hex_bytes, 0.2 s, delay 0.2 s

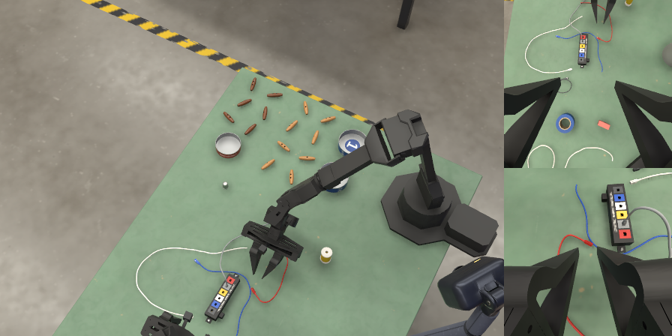R 12 1789 729, -31 77 -56, -88 0 48, 22. L -135 1617 523, 23 85 48, 88 4 -48, 66. Camera 1842, 0 87 50, 100 0 0

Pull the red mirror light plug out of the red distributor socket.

8378046D47FB80E801AC2800800800800800800000
